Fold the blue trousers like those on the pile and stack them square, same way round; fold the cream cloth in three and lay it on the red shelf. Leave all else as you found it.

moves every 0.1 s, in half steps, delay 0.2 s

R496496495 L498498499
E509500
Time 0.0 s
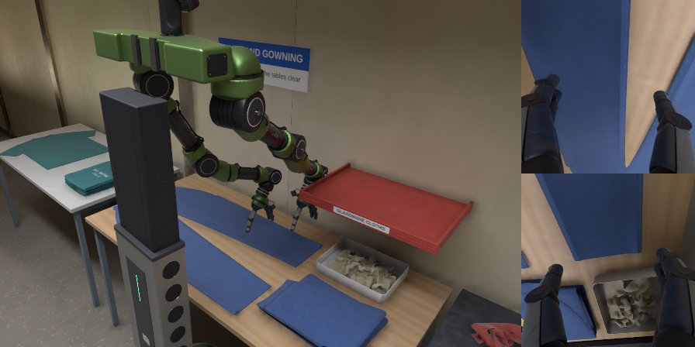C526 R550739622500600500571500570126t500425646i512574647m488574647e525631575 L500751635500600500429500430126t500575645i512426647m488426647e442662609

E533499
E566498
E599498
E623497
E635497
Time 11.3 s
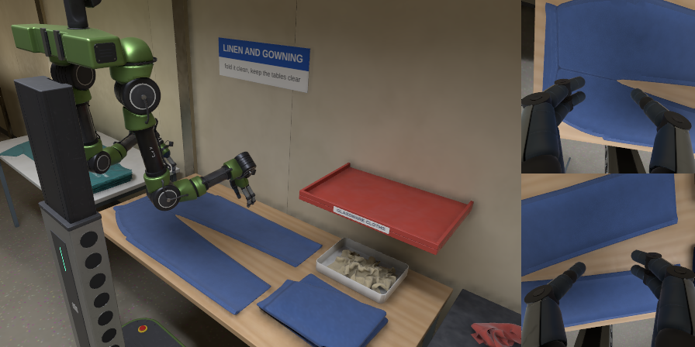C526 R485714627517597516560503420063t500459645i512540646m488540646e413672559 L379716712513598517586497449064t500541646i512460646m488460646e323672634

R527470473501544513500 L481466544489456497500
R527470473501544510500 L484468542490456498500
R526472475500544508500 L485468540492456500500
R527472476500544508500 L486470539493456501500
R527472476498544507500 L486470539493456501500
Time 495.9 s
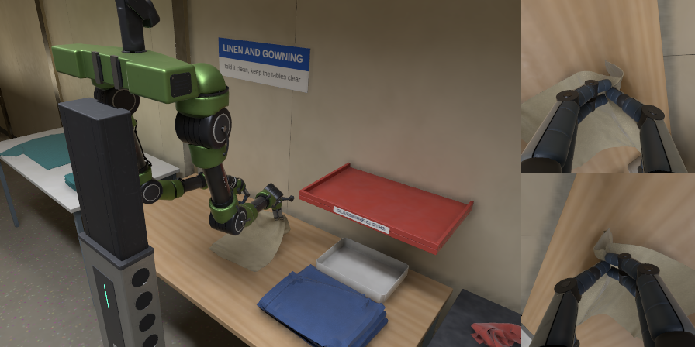C526 R524744640520593531503531405000t500494645i512504647m488504647e474678532 L479744669520593531588469535000t500506644i512496646m488494645e389681589

R504520505 L503522503
R500512500 L501512502
hold
hold
hold
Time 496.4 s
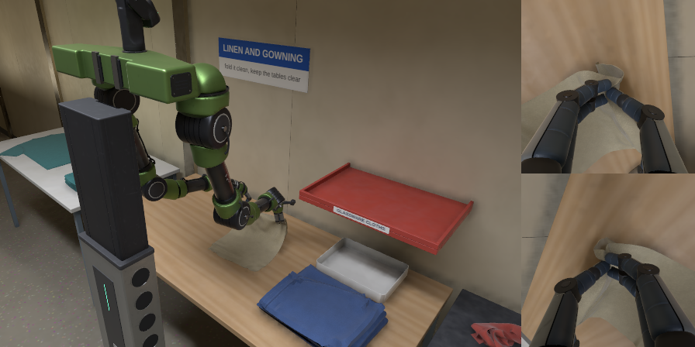C526 R525750641520593530502530405000t500494645i512504647m488504647e476677535 L480750671520593530588470536000t500506644i512496646m488494645e392680591

hold
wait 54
R500504500 L499502498
R501510502 L500508500
R503516503499500498500 L501516502498500501500
R503522503497500500500 L503522503
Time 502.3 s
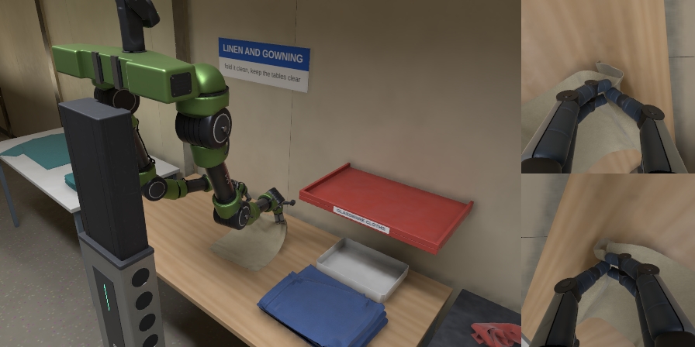C526 R525750641519593530502530405000t500494645i512504647m488504647e476676535 L480750671520593530588470536000t500506644i512496646m488494645e392680591

R502528506 L504528505
R502532506 L505532506498500501500
R502534506 L505534506
R501536504498500501500 L502534506497500503500
R504534505497500503500 L501534504497500503500
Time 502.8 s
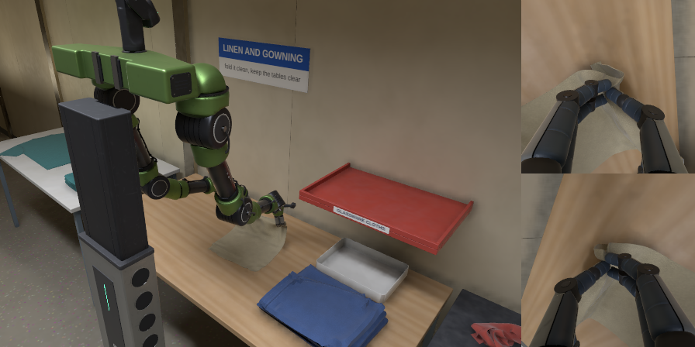C526 R526756643519594529502529404000t500494645i512504647m488504647e478674540 L481756672519594529589471536000t500506644i512496646m488494645e395679594

R503534503495500504500 L503534503495500504500
R503534503494500502500 L503534503495500504500
R501536504494500502500 L503534503494500502500
R501534504494500502500 L503534503494500502500
R501528502495500504500 L501530502494500502500
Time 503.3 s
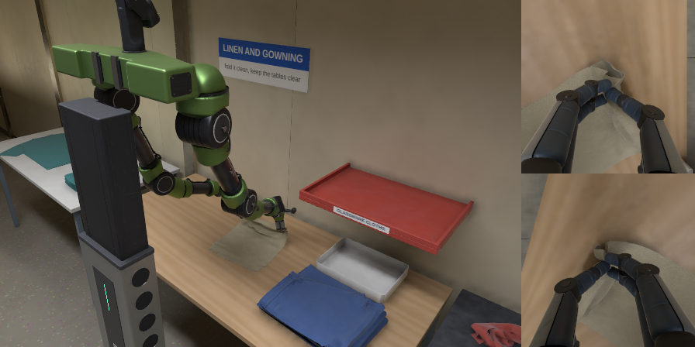C526 R527764644518595526502526404000t500494645i512504647m488504647e483669548 L482763673517595527589474537000t500506644i512496646m488494645e400677599

R499520498495500504500 L501524502495500504500
R499510496e533442561 L499516498
R499502496e523456543 L499508498
hold
hold
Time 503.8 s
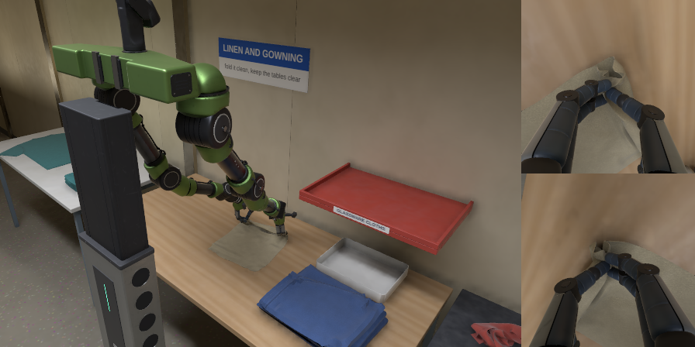C526 R527769645515596523501524403000t500494645i512504647m488504647e490658561 L482769674515596523590477537000t500506644i512496646m488494645e404674603

hold
hold
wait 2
Ri500479488m500478488 Lt500477486
Rt500517489i500489493m500488493 Lt500486492i500511493m500508495
Rt500496497i500507498m500507498 Lt500506499i500492499m500492500
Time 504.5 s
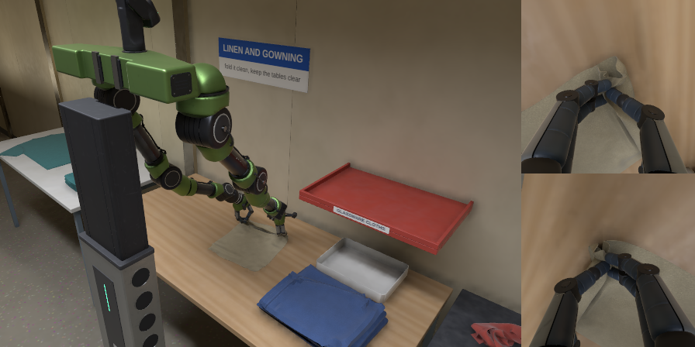C526 R527769645515596523501523403000t500494645i512504646m488504647e490657562 L482770674515596523590477537000t500506644i512496646m488494645e404674603

Rt500482500i500515500m500514499 Lt500520502i500485500m500481502
Rt500477501i500523501m500522501 Lt500523503i500478501m500480502
Rm500519502
Rt500492501i500510501m500511501 Lt500507500i500490500m500494500
Rt500498500i500503500m500503500 Lt500501500i500497500
hold
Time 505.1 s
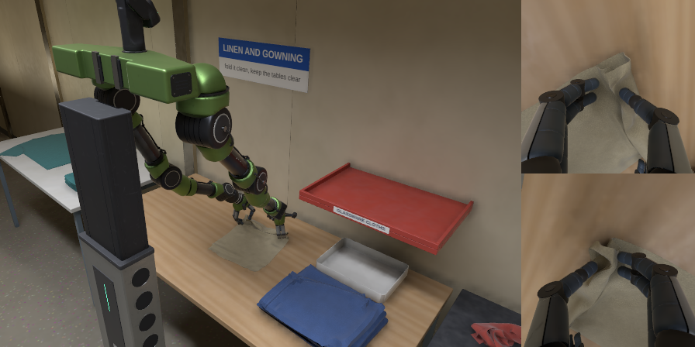C526 R527769645515596523501523403035t500473645i512526646m488525647e490657562 L482770674515596523590477537036t500527646i512475646m488474647e404674603

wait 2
Re498506494 L499496498
R499494496e493514485
R499492496e489522478 L499494498
R499490496e486524475 L499492498
R496488495e486524475 L500490497
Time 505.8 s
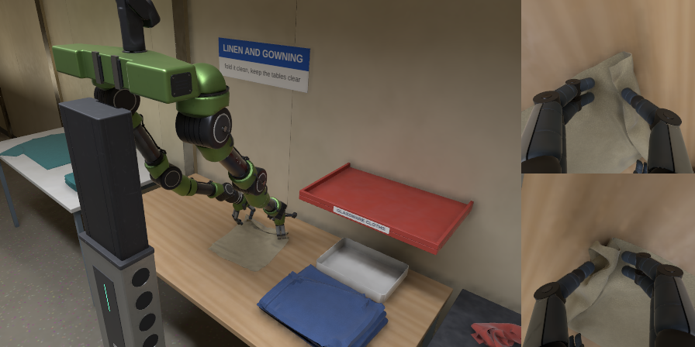C526 R527769645515596523501523403037t500472645i512527646m488527647e489659560 L482770674515596523590477537037t500527646i512474646m488473646e404675603

R496486495 L499488496
R496484495 L499486496
R499482496 L497484497
R497480497 L499482498
R497478497 L500478500
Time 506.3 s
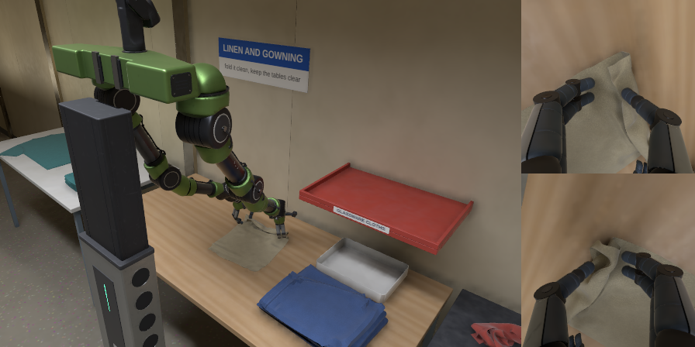C526 R527768645515596523501523403037t500472645i512527646m488527647e486664554 L482768674515596523590477537037t500527646i512474646m488473646e403675602

R497476497 L499476498
R499474496 L499476498
R499474496 L497476497
R499476496 L499480498
L499484498
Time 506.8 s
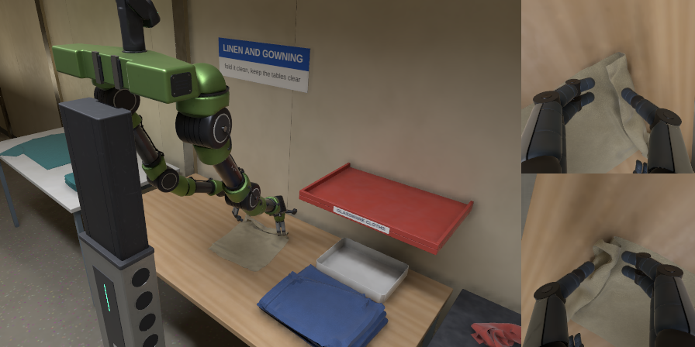C526 R527763645515596523501523403037t500472645i512527646m488527647e483668549 L482764674515596523590477537037t500527646i512474646m488473646e401676600

hold
hold
hold
R496496493497502500500 L496496493498500501500
R494494484 L492494488496500501500
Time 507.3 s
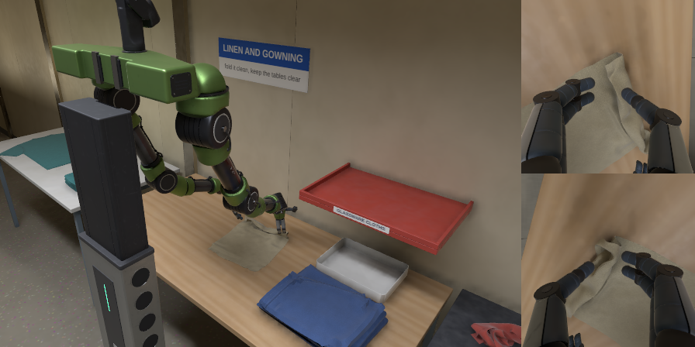C526 R527761644515596523501523403037t500472645i512527646m488527647e483669547 L482762674515596523590477538037t500527646i512474646m488473646e400677600

R491492474496502501500 L487492482494502502500
R489492465495504504500 L482492476493502501500
R485492458491506505500 L477492470491502502500
R484494453491506505500 L474492467490500503500
R481496450490506506500 L471494466490500503500
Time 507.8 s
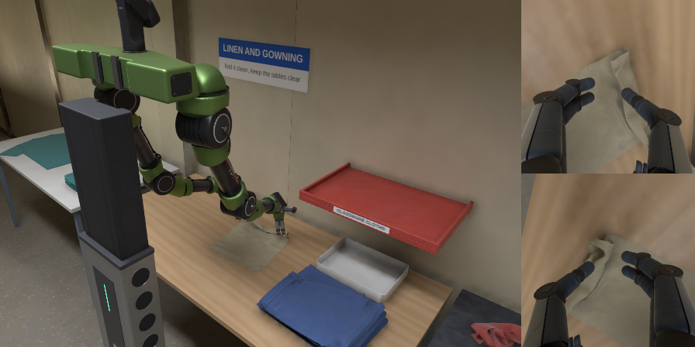C526 R525760639514597520499520402037t500472645i512527646m488527647e480673542 L479761670514597519590480538037t500527646i512474646m488473646e397678597

R480496449490506506500 L471496466491500505500
R481498450488508508500 L470500465488500508500
R481502450487508509500 L470502465487498509500
R483510452486508512500 L470508468485498510500
R484514453486508512500 L471514469485496513500
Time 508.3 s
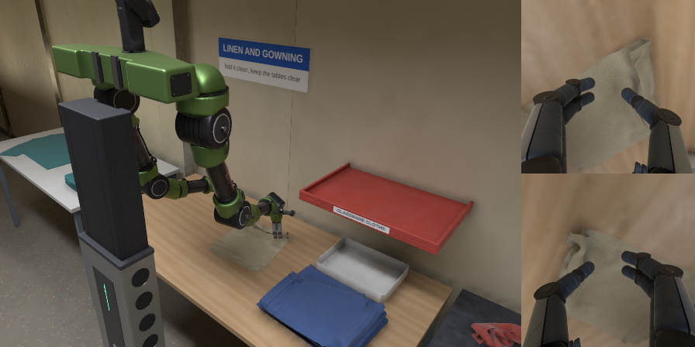C526 R521760629510599511493512401037t500472645i512527646m488526647e476677534 L473760663510599511591486539037t500527646i512474646m488473646e393680593

R484518456486508512500 L474518472486496512500
R486518462486506512500 L476518475486496512500
R490516469489504509500 L480516480489498509500
R491512477492504506500 L487512485492498506500
R493508485 L491508489
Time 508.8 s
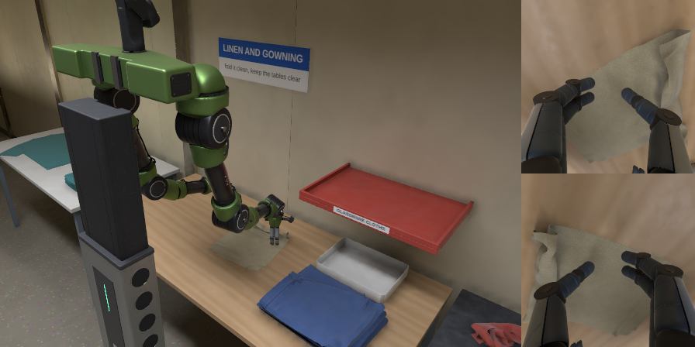C526 R518764621502600502488502401037t500472645i512527646m488527647e475678531 L468764658502600502591498542037t500527646i512474646m488473646e392680592

hold
hold
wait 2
R499502498 L500502497
R499506498 L499506496500498500500
R496510498500498503500 L498510491
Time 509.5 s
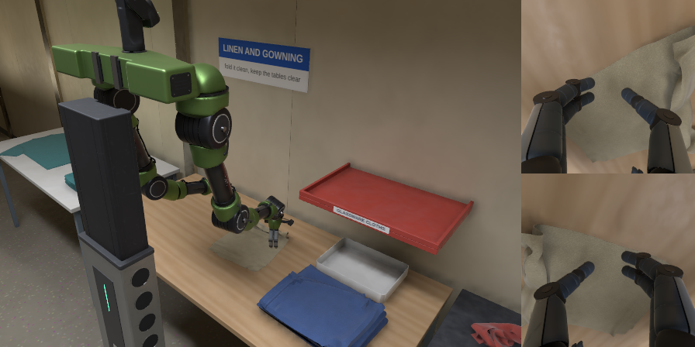C526 R517765619501600500486500401037t500472645i512527646m488526647e475678531 L467765656500600500590500543037t500527646i512474646m488473646e392680592

R496514498 L498514488500496500500
R494518500 L497518484500494500500
R493522498 L497520484500492500500
R493522498500498500500 L498522486500492500500
R493524498 L498524488500494500500
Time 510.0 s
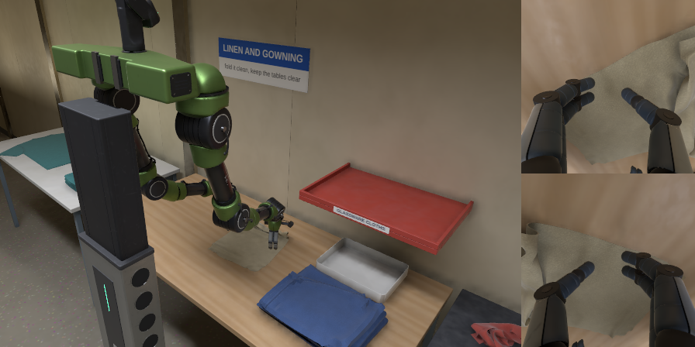C526 R517768619500600500487500401037t500472645i512527646m488526647e476677533 L467768655500600500589500545037t500527646i512474646m488473646e392680592

R496524498 L498524491500496500500
R496522498 L499522493
R497518500 L499518496500498500500
R499512498 L499512496
R499506498
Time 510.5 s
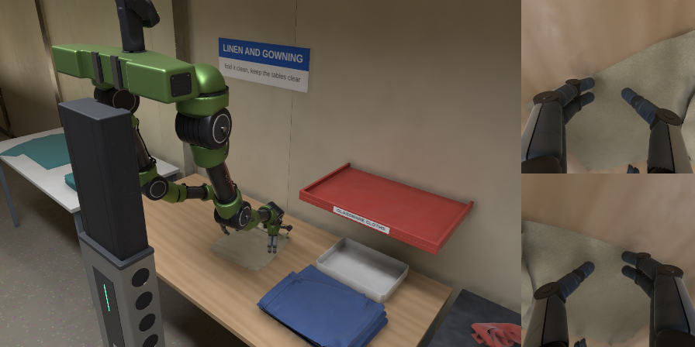C526 R516773619499600499488499401037t500472645i512527646m488527647e477676535 L467773653500600500588500548037t500527646i512474646m488473646e393680592

L499502498
hold
L499500498
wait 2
R499500498 L499500498
R499502498 L499502498
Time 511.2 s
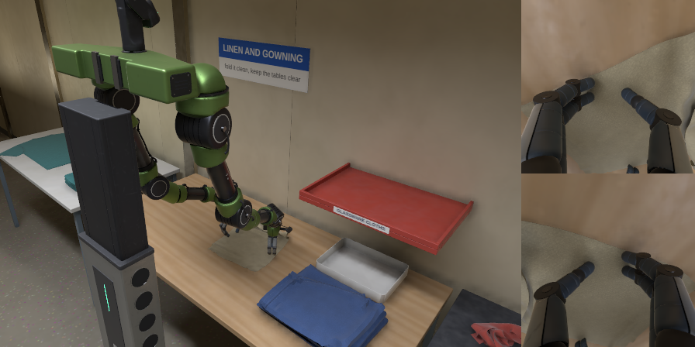C526 R516775619500600499488499401037t500472645i512527646m488526647e477676536 L467775653500600500587500549037t500527646i512474646m488473646e394680592

R499504498 L499502498
R499506498 L499504498
R499506498 L499504498
R499506498 L499506498
R499506498 L499506498
L499506498
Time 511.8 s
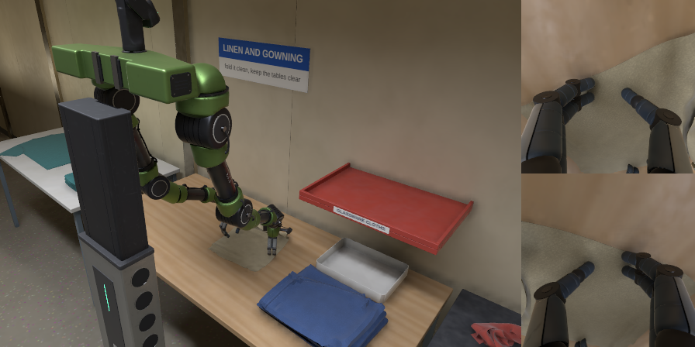C526 R516776619500600499488499401037t500472645i512527646m488526647e478675537 L466776653500600500587500549037t500527646i512474646m488473646e394680593

L499508498
L499506498
Rt500500501i500499501
L499504498i500500501
Lm500500501
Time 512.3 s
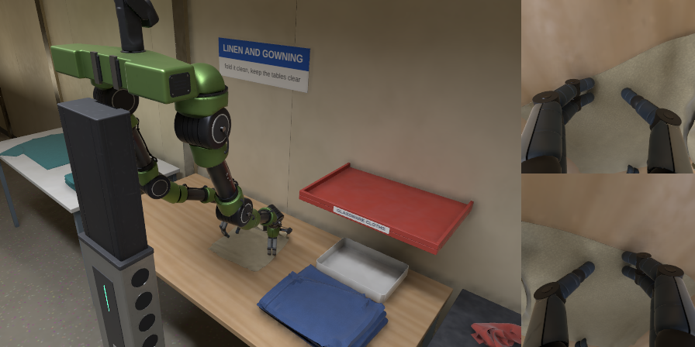C526 R516776619500600500488500401036t500473646i512527647m488527647e478675537 L467776653500600500587500549037t500527645i512473646m488473646e395679593

Lt500501500
hold
Ri500498500
hold
Rt500499500 Lm500501500
Rt500504500i500495500m500496500 Lt500496500i500504500m500505500
R497504497t500505500i500494500m500495500 L500504497t500495500i500505500
Rm500495500 Lt500495500m500505500
R495504497t500505500i500495500m500495500 L502504496t500495500i500505500m500505500
R495504497t500505500i500495500m500495500 Lt500495500i500504500m500505500
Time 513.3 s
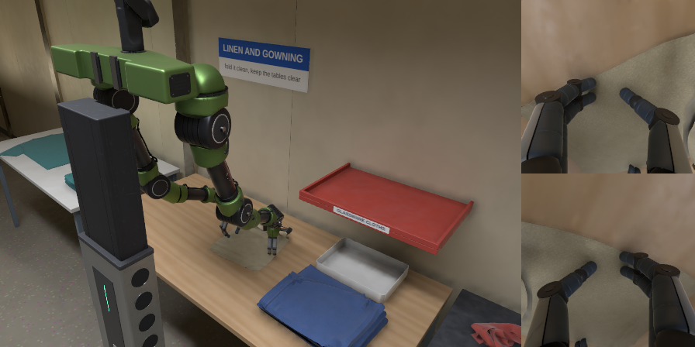C526 R516776619500600500488500401028t500477645i512522647m488523647e478675537 L467776653500600499587501549029t500524645i512477646m488477647e395679593

R493504498t500505500i500495500m500495500 L502502496t500495500i500504500m500505500
Rt500505500i500495500m500495500 Lt500495500i500504500m500505500
R494506500t500505500i500496500m500495500 L502504496t500495500i500504500m500504500
Rt500505500i500496500m500495500 Lt500495500i500504500m500504500
R495504497t500505500i500496500m500495500 L500504494t500495500i500504501m500504500
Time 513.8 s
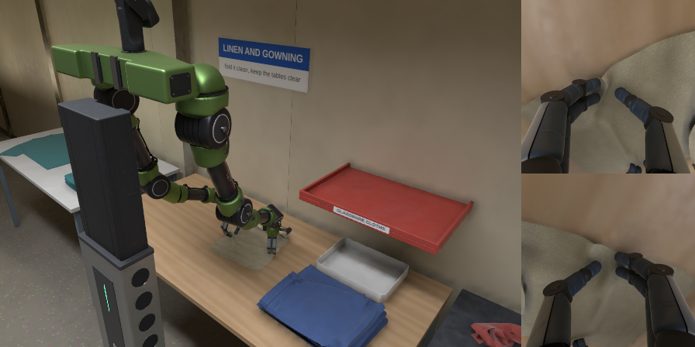C526 R515776620500600500488500401015t500483646i512516646m488516646e478675537 L467776652500600500587500549016t500517646i512483646m488483646e395679593

R495504497t500505500i500496500m500495500 L500504494t500495500i500503501m500504500
R495506497t500506499i500496500m500495500 Lt500495500i500504500m500504500
R493506498t500506499i500496500m500495500 L500504494t500495500i500504500m500504500
Rt500506500i500496501m500495500 Lt500495500i500504500m500504500
Rt500506500i500496500m500499500 L500506494t500494499i500504500m500505500
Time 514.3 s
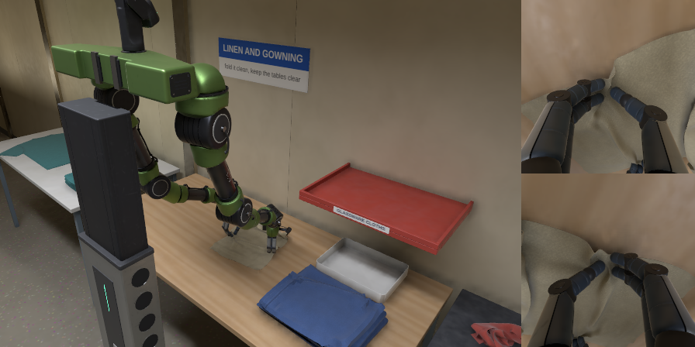C526 R515776620500600500488500401005t500488646i512510646m488511647e478675538 L468776652500600500587500549005t500511646i512488646m488488646e395679593

R495506497t500506500i500495500m500502500 Lt500494499i500504500m500505500
Rt500507499i500495500 L499506496t500498499i500505500m500501499
R495506494t500507499i500495500 Lt500499499i500505500m500501499
Ri500494500 L499504496i500506499
Rt500507497i500495498m500495499 Lt500492497i500504498m500506498
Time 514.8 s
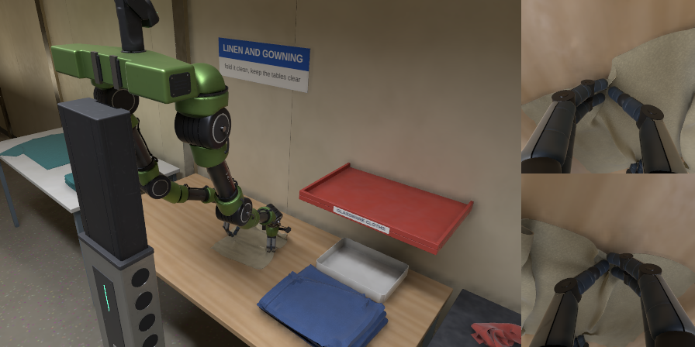C526 R515776620500600500488500401000t500494647i512506647m488511647e478675538 L468776652500600500587500549002t500509646i512492647m488489647e395679593

Rt500518490i500487493m500486494 Lt500481491i500511494m500514495
Rt500526483i500480489m500479491 Lt500473484i500518490m500521490
Rt500528481i500478488m500478489 L497504497t500472482i500521489m500522489
Rt500524484
Ri500480489 Lt500473483
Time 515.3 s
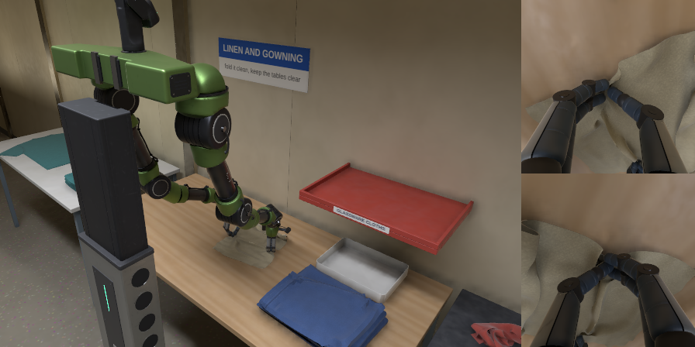C526 R515776620500600500488500401000t500500644i512503646m488504644e477675538 L468776652500600500587500549000t500507645i512493646m488490646e395679593

hold
Rm500485492
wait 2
R497498497t500520487i500484491m500488494
R497492497t500501496i500500497m500502499
R497484497t500480501i500519501m500518502
R499478498t500473502i500524501m500518502
R499474498t500476503i500522502m500520502
R499476498t500487501m500512501
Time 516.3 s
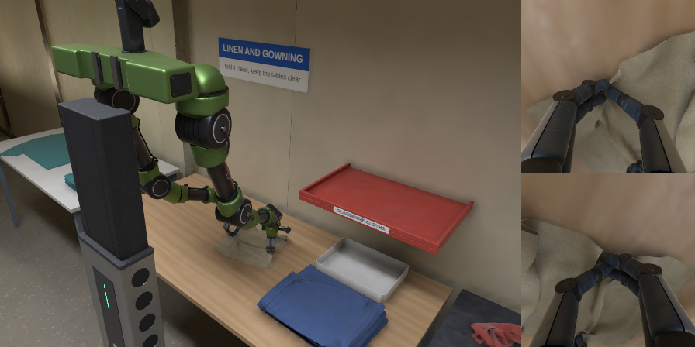C526 R514775620500600499488499401004t500490643i512511645m488512645e477676536 L468776652500600500587500549000t500507645i512493646m488491646e395679593

R499478498
R497478500t500498500
R500482500
R499484498
R499488498
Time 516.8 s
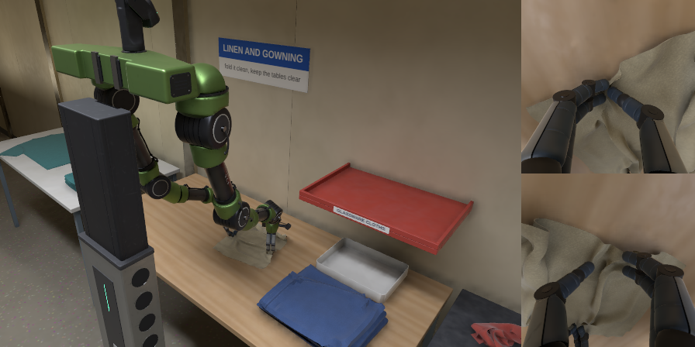C526 R514770620500600500488499401039t500472645i512528647m488527646e475677533 L468776652500600500587500549000t500507645i512493646m488491646e395679593

hold
hold
R499498498
hold
hold
hold
